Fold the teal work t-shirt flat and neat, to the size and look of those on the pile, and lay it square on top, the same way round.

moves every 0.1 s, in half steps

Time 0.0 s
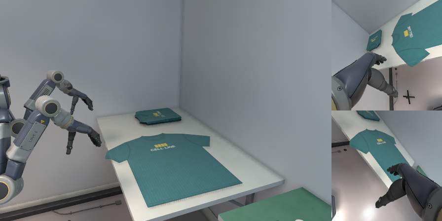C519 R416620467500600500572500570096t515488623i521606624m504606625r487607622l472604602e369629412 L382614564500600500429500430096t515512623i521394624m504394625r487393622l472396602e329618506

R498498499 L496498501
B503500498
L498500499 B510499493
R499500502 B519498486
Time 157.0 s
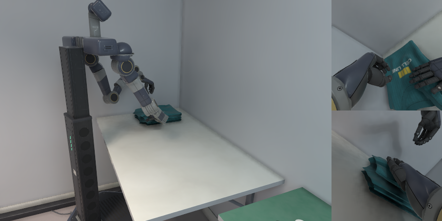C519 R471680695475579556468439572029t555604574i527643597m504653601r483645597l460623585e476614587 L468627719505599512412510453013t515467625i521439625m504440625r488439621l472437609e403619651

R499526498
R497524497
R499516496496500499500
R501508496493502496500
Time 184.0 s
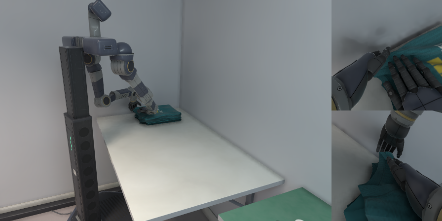C519 R455682718483591539464458583030t555604574i526644597m504654602r483645597l460623585e466603615 L441673730529596498536487408000t564404579i523420605m505416611r487422606l468431591e389623641

Rm501500500 L488498493504500493500
Rm501501498 L486498496502500493500
L488498495503500495500
R499500496 L490498493501500496500
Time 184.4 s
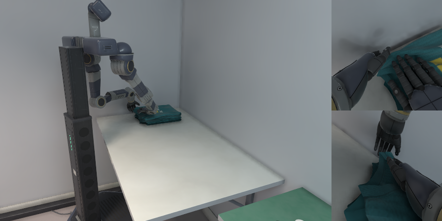C519 R455682718483591539464458583029t555604574i526644597m504653603r483645597l460623585e466603615 L438673729533594500535488407000t564404579i523419605m505416612r487422606l468431591e381625642

Rm500502497 L488498493501500498500
L488498493501500498500
R499500498m500502496 L488498493501500498500
Rm500502496 L488498495501500496500
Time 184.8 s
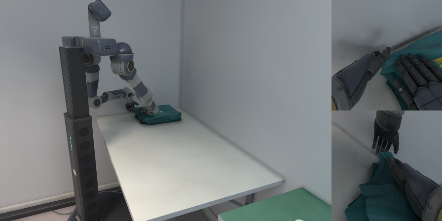C519 R455682718483591539464458583029t555604574i526644597m504653603r483645597l460623585e466603615 L436673728535593501535488407000t564404579i523419605m505416612r487422606l468431591e373625644

R499500496m500502495 L488498495
Rm501503494 L488498493501500498500
Rm501503493 L488498493501500498500
R499500498m500500501r499499501 L488498493501500498500
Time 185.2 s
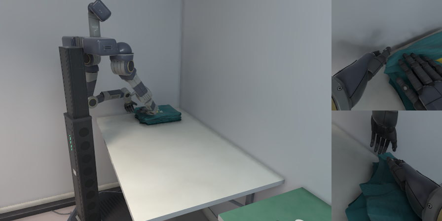C519 R455683718483591539464458583031t555604574i526644597m505656597r483645597l460623585e465603616 L433673727538593502535488407000t564404579i523419605m505416612r487422606l468431591e366625647

Rm500499502 L488498495501500498500
Rm500498504 L488498495501500498500
R501500496m500498503 L488496495501500496500e467494516
L490496493e468492518
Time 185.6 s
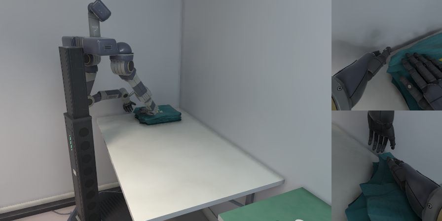C519 R455683718483591539464458583030t555604574i526644597m505655600r482645597l460623585e464603617 L431672727540592503535488407000t564404579i523419605m505416612r487422606l468431591e358623650

Ri501499500 L490498493501500498500e474492512
Rr500499501 L490498493
R499500496 L488498495501500498500
L488498495
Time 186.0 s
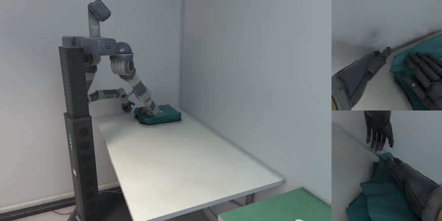C519 R455683718483591539464458583030t555604574i527643596m505654601r482645597l460623585e464602617 L429672726541591503535488407000t564404579i523419605m505416612r487422606l468431591e353622652

R499500496r501499501 L490500495501502498500
Rm499499501
Ri500500501 L499498496500500500500
Rm500499502
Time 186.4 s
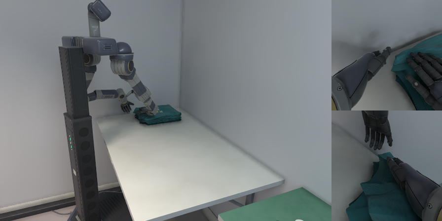C519 R455683718483591539464458583030t555604574i527644596m504654601r482645597l460623585e463602618 L427672725542591503534488407000t564404579i523419605m505416612r487422606l468431591e350621653

hold
Ri499499501
L499498498
Rm500499501
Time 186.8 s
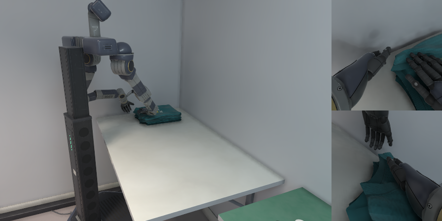C519 R455683718483591539464458583030t555604574i526643597m504654602r483645597l460623585e463602617 L428672725542591503534488407000t564404579i523419605m505416612r487422606l468431591e350621653

Rm500499500 L501498498
Rm500499499
Rm500499499
Rm500499499r500500501
Rm500499498 L499496496
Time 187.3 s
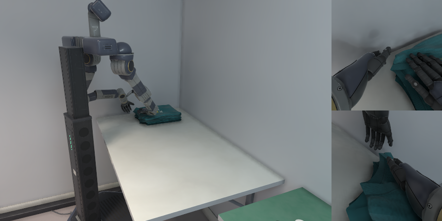C519 R455683718483591539464457583028t555604574i526643597m504651605r483645598l460623585e463602617 L428672725542591503534488407000t564404579i523419605m505416612r487422606l468431591e350621653

R499496496i500500499 L496486493501498502500
R499492498m500503493r500500499 L493474490501498504500
R499490498m500502495r499501498 L492466488502498506500
R499488496m500501500r500500499 L494464485504498507500
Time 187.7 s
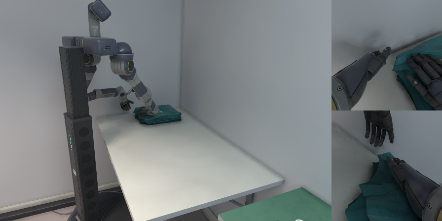C519 R455682718483591539464458583030t555604574i526643596m504654599r482645597l460623585e465603616 L426668724540592505535489407000t564404579i523419605m505416612r487422606l468431591e349620653

R499488496i500500501m500499503r500499501 L496462485504498507500
R501488496m500499504r500499501 L497462488503500510500
R501486496m500498503 L502462491501506512500e515506502
R501488496m500500501 L506462492503512512500
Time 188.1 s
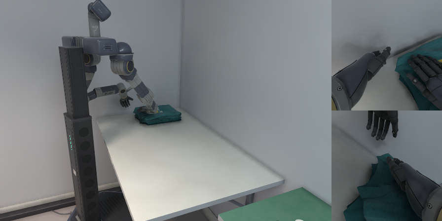C519 R455681717484591539464458584029t555604574i526643597m504653602r482645597l460623585e469604612 L426660722534594507536493407000t564404579i523419605m505416612r487422606l468431591e351621653

R501490496 L509462495504516513500
R501492496498498501500 L512460497504520515500
R503492495 L517460495503522518500
R505494494500500500500 L517460495503522518500
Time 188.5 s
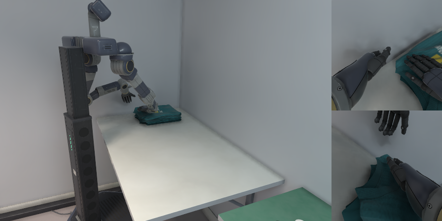C519 R456679717483591538464459584029t555604574i526643597m504653602r482645597l460623585e471604611 L428651721523597505522500402000t564404579i523419605m505416612r487422606l468431591e358623651

R504496493 L520460496505522517500
R505494490 L522462498505524517500
R507496488502500501500 L524462497505524517500
R507496488 L524462497506524519500
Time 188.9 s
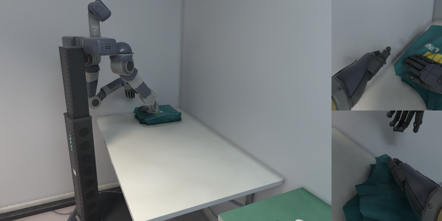C519 R457678716483591538464458583029t555604574i526643597m504653602r482645597l460623585e473605609 L433643721511599505504504400000t564404579i523419605m505416612r487422606l468431591e375625643

R509496487 L525462499506526519500e595488462
R509496489 L528462502506526519500e586484473
R511498488 L526460503506524519500
R511496487 L524460505506526519500
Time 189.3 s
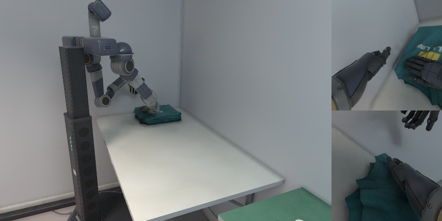C519 R459678714483591539464458583029t555604574i526643597m504653602r482645597l460623585e475605606 L438634722497600507484507402000t564404579i523419605m505416612r487422606l468431591e393622637

R511496487 L521462507504526515500
R509498487 L519460509503526510500
R509498487502500499500 L518460511502524501500
R509498487 L518460511501524496500
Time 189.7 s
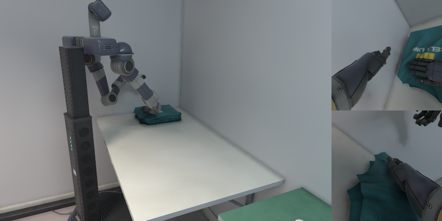C519 R462678711483590539464457583029t555604574i526643597m504653602r482645597l460623585e477606603 L443626725491599511464507407000t564404579i523419605m505416612r487422606l468431591e404618639

R509498489 L518462513500524494500
R510498491501500502500 L519462515498524494500
R508498491 L520462517498524494500
R508500491 L520464517500524494500
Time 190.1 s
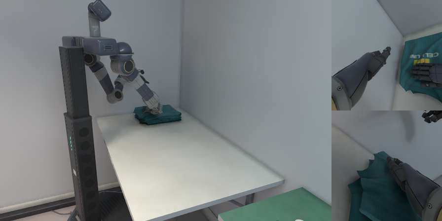C519 R464678710482590540464456583029t555604574i526643597m504653602r482645597l460623585e478607601 L447618728496599511450508414000t564404579i523419605m505416612r487422606l468431591e413614643

R508500491 L520464517500524494500
R510500491 L520466517498522494500
R508500491502500499500 L522466519499520496500
R508500491 L522468519501520496500
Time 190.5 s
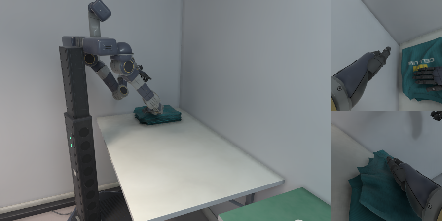C519 R466678708482590540464456582029t555604574i526643597m504653602r482645597l460623585e479607600 L453610733502599510434509425000t564404579i523419605m505416612r487422606l468431591e421608651

R508500493 L520470519500520494500e534470532
R507500494 L518470520500520494500
R507500494 L518472518499518496500
R506498492 L518474518499516496500
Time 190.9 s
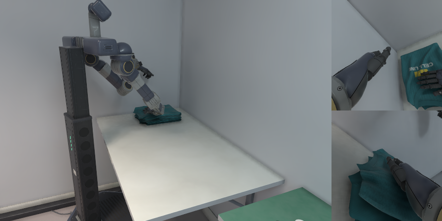C519 R468678707482590540464456582029t555604574i526643597m504653602r482645597l460623585e479607599 L457604738507599509424512436000t564404579i523419605m505416612r487422606l468431591e428602658

R507500494 L517476516501514496500
R505500494 L517478514501514496500
R505498494 L514480513499514496500
R505500494 L512482511499512498500
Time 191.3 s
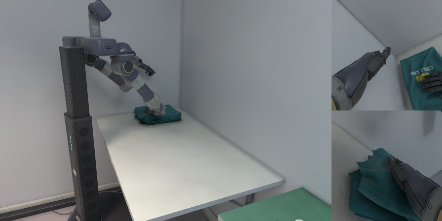C519 R470679706482590540464456582029t555604574i526643597m504653602r482645597l460623585e480607599 L461599741511599508418513445000t564404579i523419605m505416612r487422606l468431591e431597664

L506488507
hold
hold
hold
R497498497
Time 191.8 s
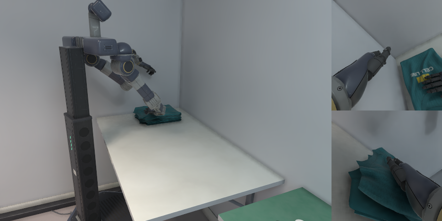C519 R470679706482590540464456582029t555604574i526643597m504653602r482645597l460623585e480607599 L462598742511599508416514447000t564404579i523419605m505416612r487422606l468431591e431596666

R498502499
R496506499
R494506500
R496508499
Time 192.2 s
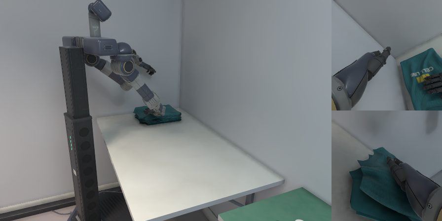C519 R469680706482590540464456582029t555604574i526643597m504653602r482645597l460623585e478607600 L462598742512599508416514447000t564404579i523419605m505416612r487422606l468431591e431596666

R496508499
R496508499
R498508499502502499500
R499510498
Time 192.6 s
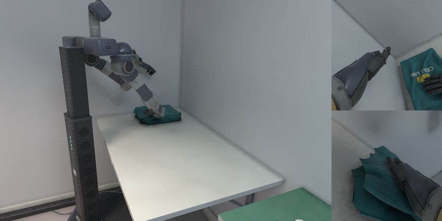C519 R469683707482590541465456582029t555604574i526643597m504653602r482645597l460623585e476608602 L462598742512599508416514447000t564404579i523419605m505416612r487422606l468431591e431596666

R499510496
R497508497
R499508498
R499506498
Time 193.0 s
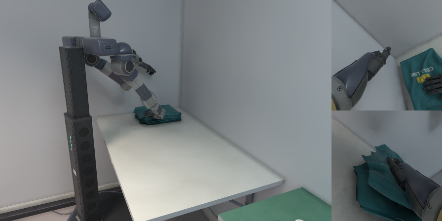C519 R469685707483589541465455582029t555604574i526643597m504653602r482645597l460623585e474607604 L462598742512599508416514447000t564404579i523419605m505416612r487422606l468431591e431596666

R499502496
R498500494t501500500
R500500492
R502498491
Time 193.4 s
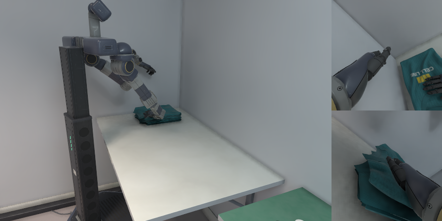C519 R469686706483589541465455582030t556604574i526643597m504653602r482645597l460623585e474608604 L462598742512599508416514447000t564404579i523419605m505416612r487422606l468431591e431596666

R502498491
R502498491t499500500
R499498490
R501500489
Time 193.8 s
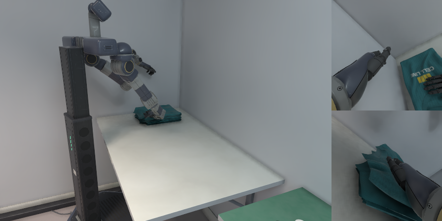C519 R469686705483590541465456582029t555604574i526643597m504653602r482645597l460623585e475608602 L462598742512599508416514447000t564404579i523419605m505416612r487422606l468431591e431596666

R502500491
R500498492
R500498492
Rt501500500
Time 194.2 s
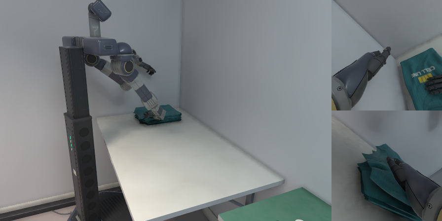C519 R470686704483590541465456582029t555604574i526643597m504653602r482645597l460623585e476609600 L462598742512599508416514447000t564404579i523419605m505416612r487422606l468431591e431596666

R501498496
Rt499500500
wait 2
Rt499500500
R499492498t498501500
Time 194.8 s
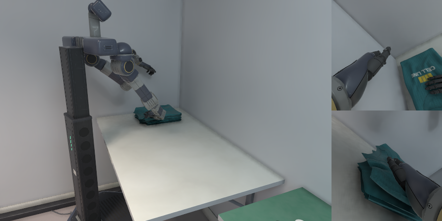C519 R470686703483590541465456582029t554604574i526643597m504653602r482645597l460623585e476609600 L462598742512599508416514447000t564404579i523419605m505416612r487422606l468431591e431596666

R498482499t497501500
R495474497500502500500
R496472499t501500500
R492476500498504501500t503500500
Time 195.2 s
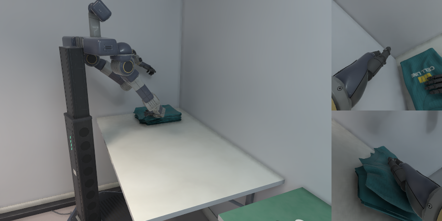C519 R470681704483590541466456583028t552605574i526643597m504653602r482645597l460623585e479609596 L462598742512599508416514447000t564404579i523419605m505416612r487422606l468431591e431596666

R487480504498508501500t504499500
R481482507500510500500
R476484511500510500500
R473484514500510500500
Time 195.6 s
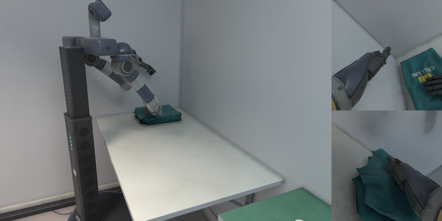C519 R466678706486590541472457586029t555604574i526643597m504653602r482645597l460623585e480609594 L462598742512599508416514447000t564404579i523419605m505416612r487422606l468431591e431596666

R468486520500510500500
R466490520499512498500
R464492521499512498500
R466494520500512500500
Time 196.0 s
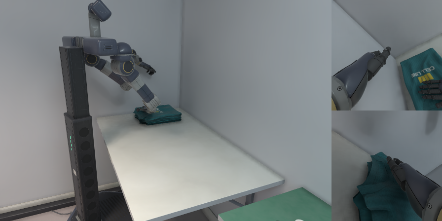C519 R460676710489590541478457588029t555604574i526643597m504653602r482645597l460623585e479609597 L462598742512599508416514447000t564404579i523419605m505416612r487422606l468431591e431596666

R468494518500512500500
R470496517500512500500
R470498517499512498500
R471500517498512499500
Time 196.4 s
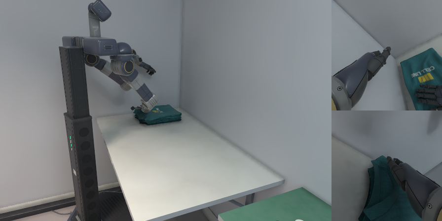C519 R453676715494591541487458590029t555604574i526643597m504653602r482645597l460623585e476608601 L462598742511599508416514447000t564404579i523419605m505416612r487422606l468431591e431596666

R473498516500510500500
R475498515500510500500
R475500514500510500500
R477496515500510500500e478492525
